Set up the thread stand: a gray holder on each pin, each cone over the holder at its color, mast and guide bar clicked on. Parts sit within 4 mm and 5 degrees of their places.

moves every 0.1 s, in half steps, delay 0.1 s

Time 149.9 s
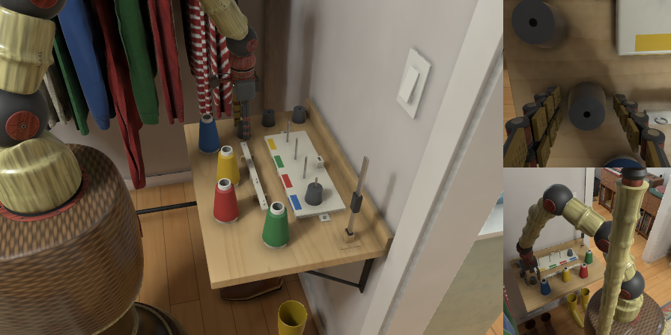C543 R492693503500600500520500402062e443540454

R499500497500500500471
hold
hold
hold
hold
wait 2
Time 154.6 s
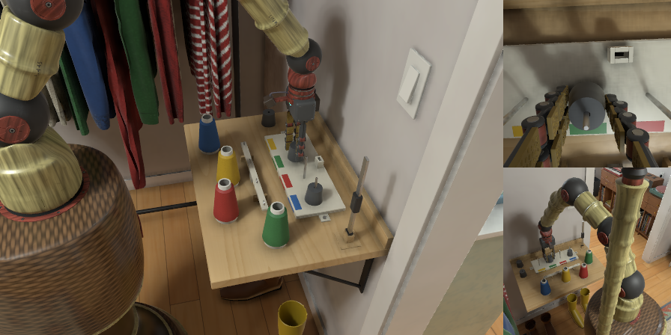C543 R527689470500600500520500402041e461542435

hold
R499504497
hold
hold
R499500497
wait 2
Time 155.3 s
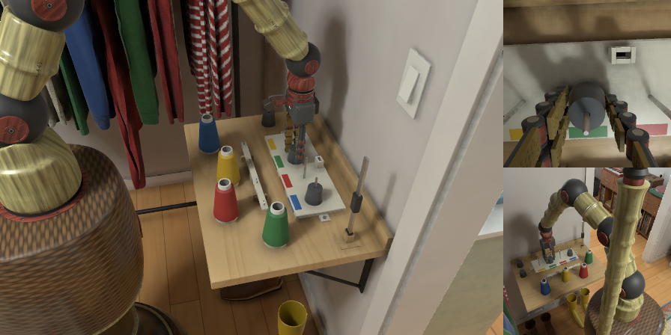C543 R527690470500600500520500402041e461543435

hold
R497500496500500500520
hold
hold
hold
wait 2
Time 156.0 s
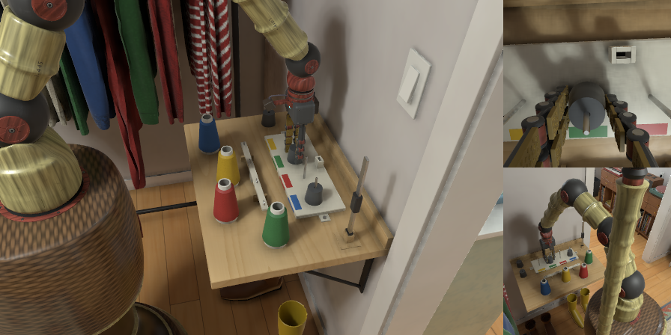C543 R527690470500600500520500402046e461543435

hold
hold
R499496497
R499482497
R498460499
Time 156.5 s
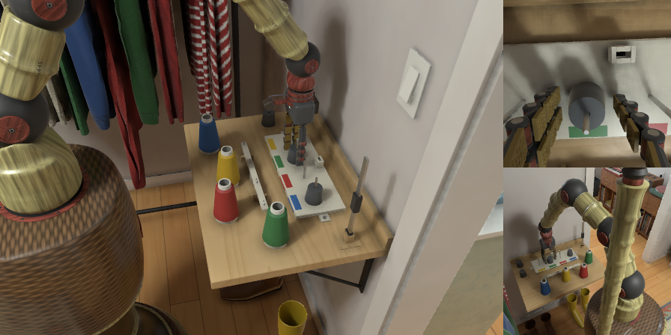C543 R527689470500600500520500402062e460542435

R496428503
R492410516
R484414539
R476436564
R470466586
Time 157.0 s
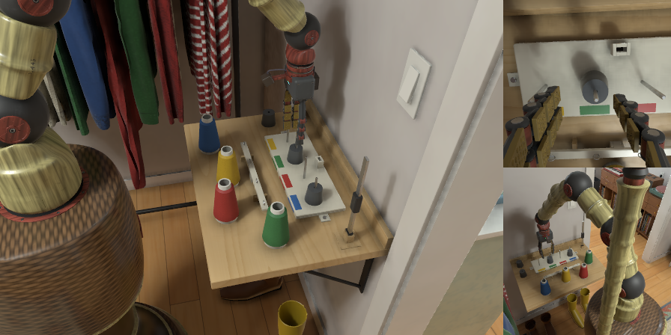C543 R525670476500600500520500402062e451532435

R464496596
R462514600502500501500
R463524598
R464530596
R465536590
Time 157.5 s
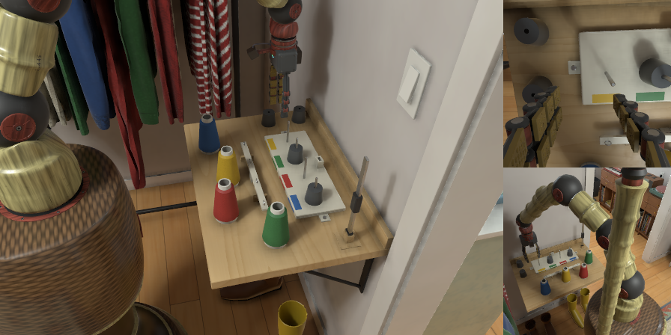C543 R516671502500600499520499402062e448537449

R469540583
R474542563
R485536533
R495526509
R500512496
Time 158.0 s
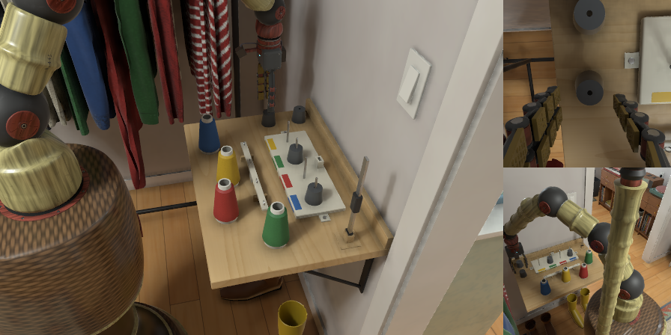C543 R510680520500600499520499402062e448544459

hold
hold
hold
R503512495
R506526492
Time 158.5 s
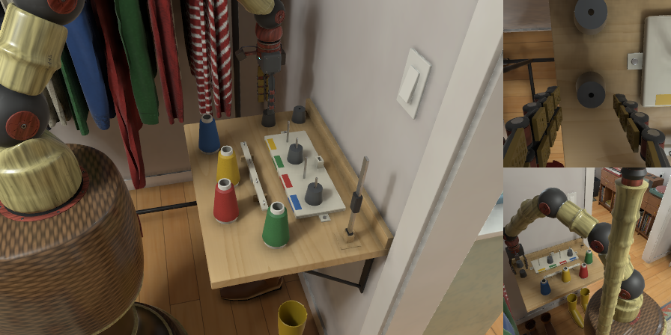C543 R510682519500600500520500402062e449545459

R505542489
R504550493
R500544496
R499528497
hold
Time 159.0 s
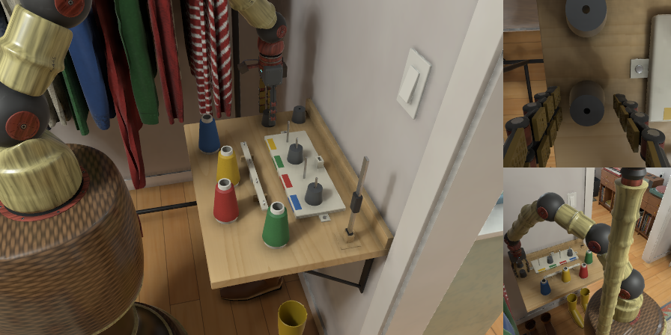C543 R512692518500600500520500402062e452551461

hold
hold
hold
R499502497500500500471
hold
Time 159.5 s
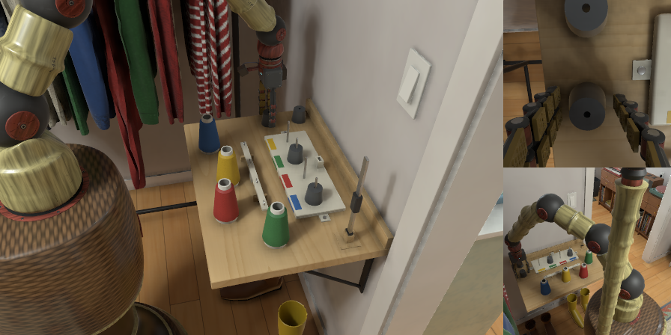C543 R512693518500600500520500402062e452551461

hold
hold
hold
hold
hold
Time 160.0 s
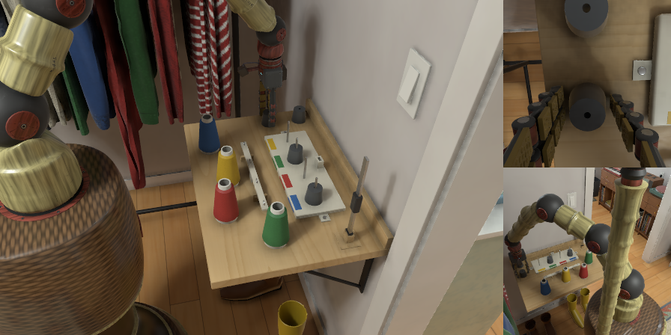C543 R512693518500600500520500402046e452551461

hold
hold
hold
R497496496
R497484496
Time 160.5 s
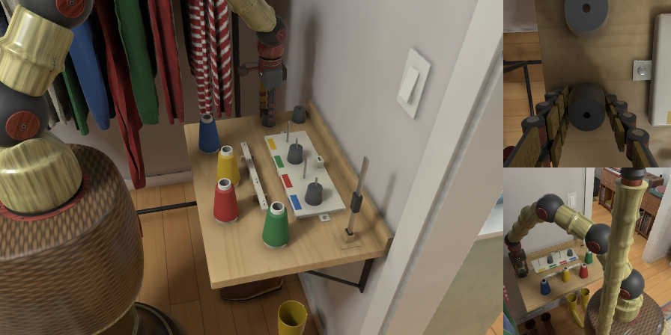C543 R512693518500600500520500402041e452551461

R501466494
R506442479
R514424460
R525422439
R532430424
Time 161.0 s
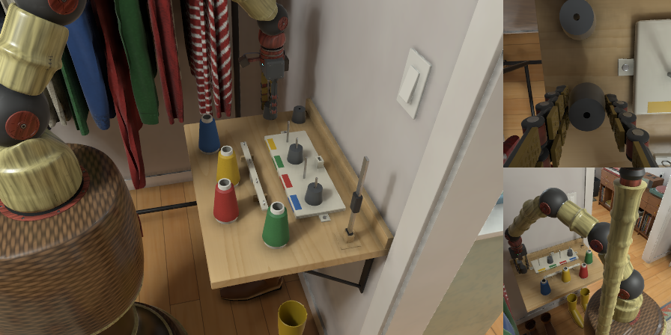C543 R514680513501600500520500402041e449541453

R535442414
R535450414
R532468424
R524486440
R512508463
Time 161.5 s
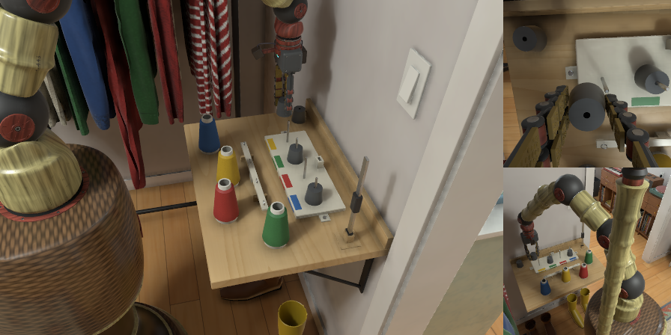C543 R522667493500600501520501402041e450534441

R504518484
R501514494
hold
hold
hold
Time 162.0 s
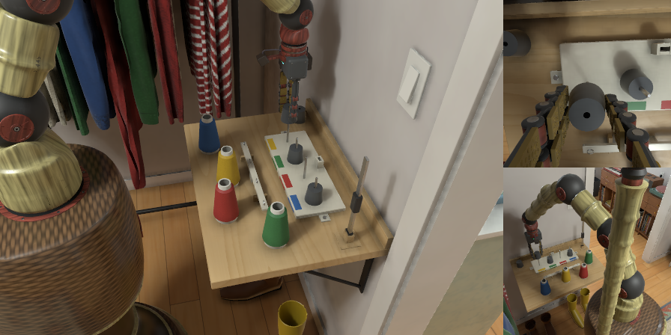C543 R524669490500600500520500402041e451535441

hold
R499504497
R499508497
R499510497
R499510497
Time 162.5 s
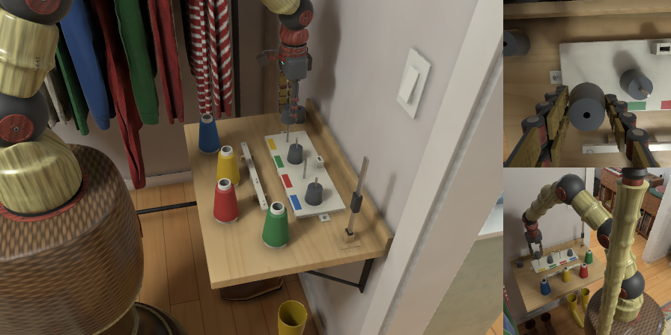C543 R524670490500600500520500402041e452535441

R497512496
R497510496
hold
hold
R500514496
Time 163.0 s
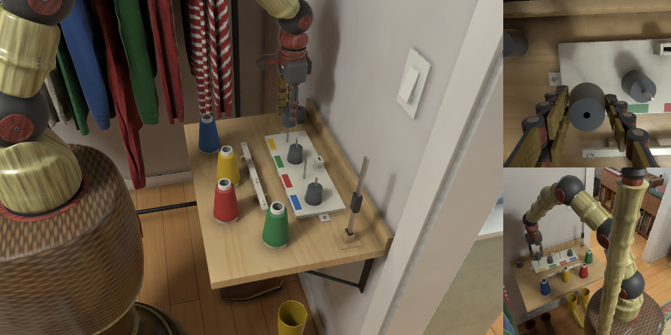C543 R524672490500600500520500402041e452536441

R500530496
R497550496
R499560497
R497560496
R497548496
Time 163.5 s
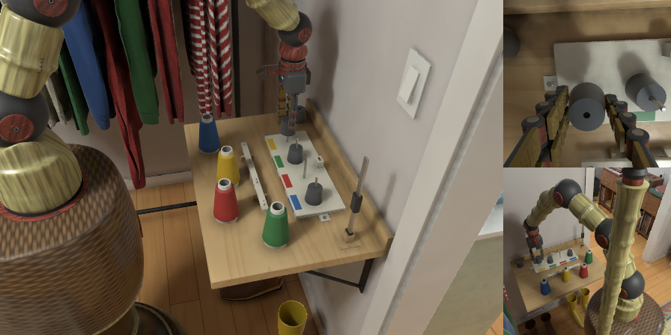C543 R524683490500600500520500402041e457543444

R497532496
R497520496
R499510497
hold
hold
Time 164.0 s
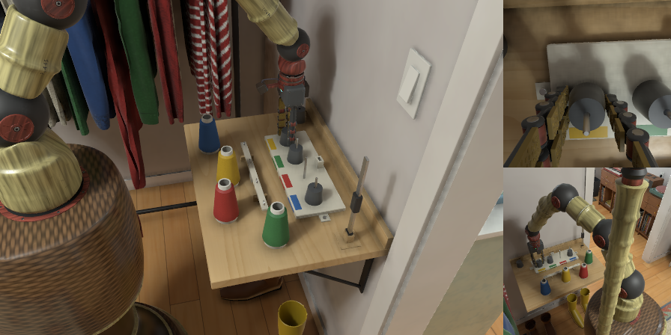C543 R524690489500600500520500402041e458546445

R497500496
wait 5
R497500496
hold
R497500496500500500520
hold
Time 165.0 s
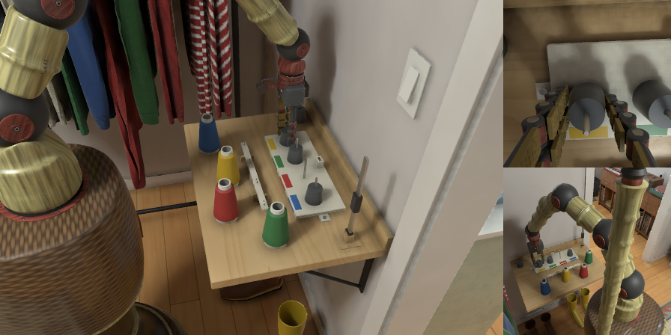C543 R524690490500600500520500402041e458545445

hold
hold
hold
hold
hold
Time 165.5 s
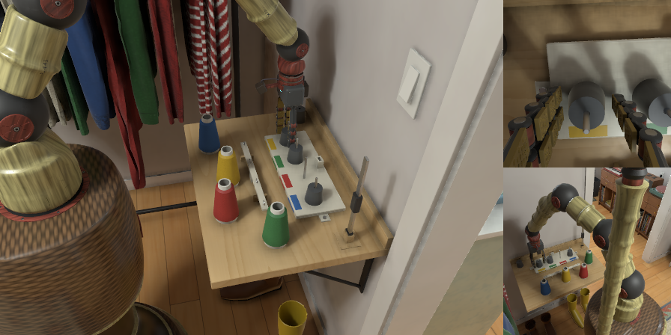C543 R523689489500600500520500402062e458545445

hold
R499496497
R499486497
R501472498
R504450502501500498500
R511434510502500496500
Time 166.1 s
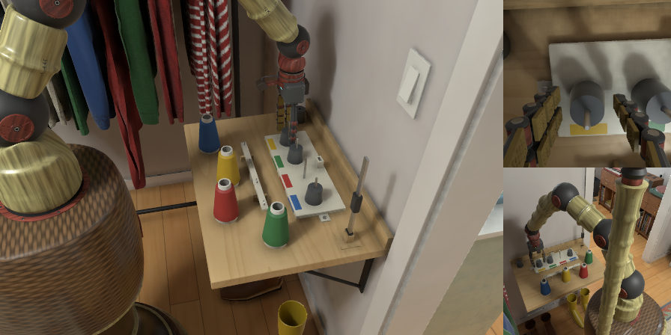C543 R524685490500600500520500402062e456542444

R526442529504500493500
R538464549502500492500
R545486570501500494500
R542498584501500494500
R524502593502500492500
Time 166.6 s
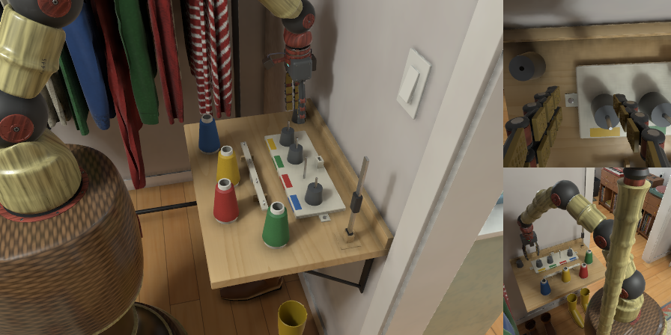C543 R533675503506600501519500402062e457545450

R503502591503500490500
R492510577505500491500
R491524554504500493500
R495528527503500495500
R497526505
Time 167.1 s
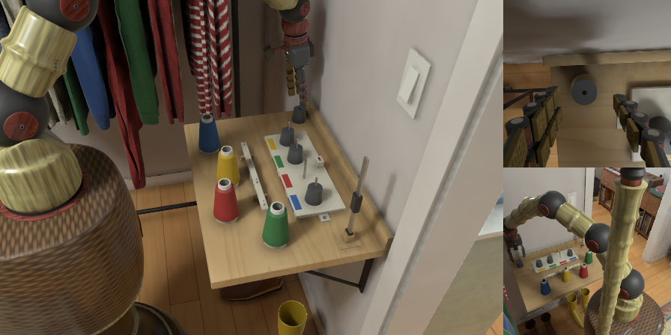C543 R534679523513599502519499402062e456552460

R499512497
hold
hold
hold
R501512494
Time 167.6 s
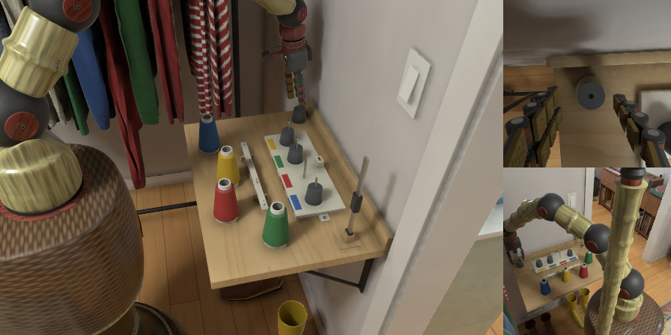C543 R534681523513599503519500402062e456552460

R505526491501500498500
R505544491
R504550493
R501544494
R499526497
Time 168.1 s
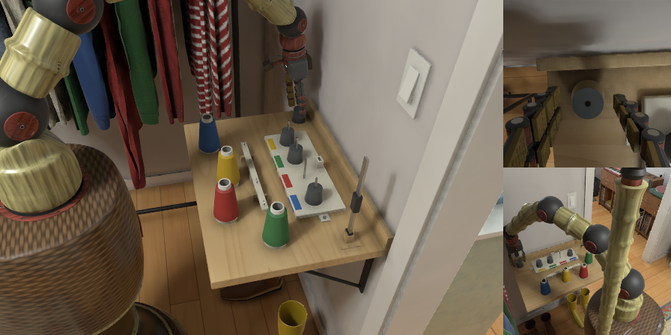C543 R535690522514599502519500402062e459558461

R497510496
R497502496
hold
hold
R499500497502500501471
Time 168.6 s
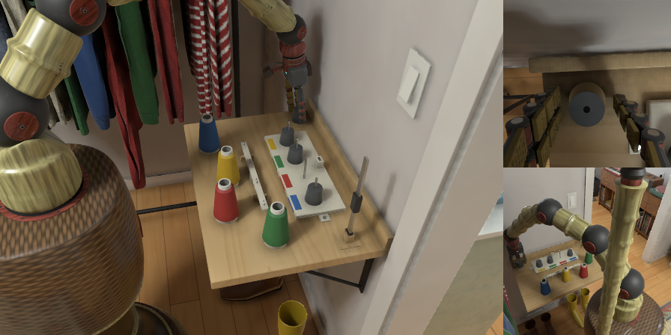C543 R535693522514599503519500402062e459559461

hold
hold
hold
hold
hold
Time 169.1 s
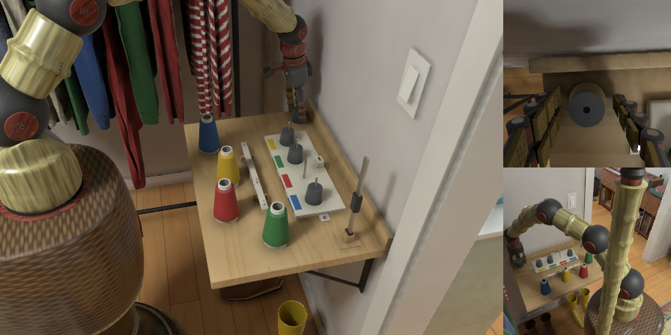C543 R535693522514599503519501402055e459559461

hold
hold
hold
hold
R499496497
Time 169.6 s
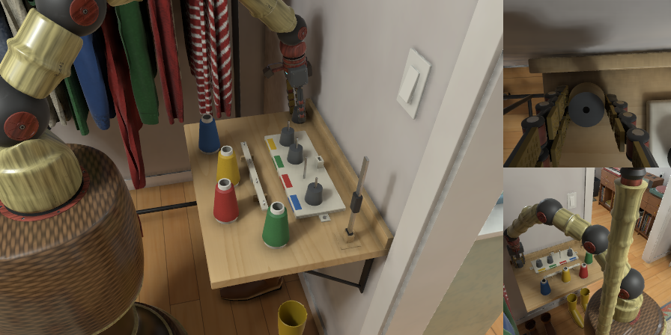C543 R535693522514599503519501402041e459559461

R499482497
R497464492
R496442473
R496428451
R496430424
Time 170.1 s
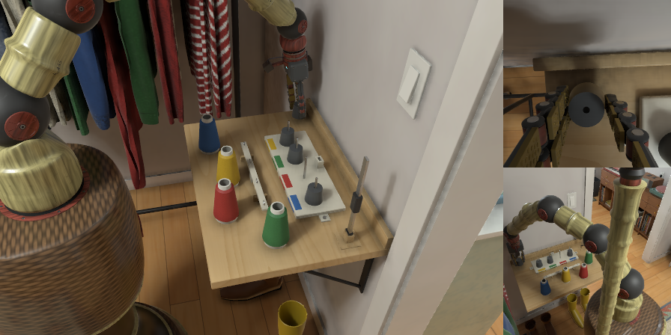C543 R535684519514599504519501402041e456550456

R495446403
R496462394
R496468394497498501500
R493476391
R494478389
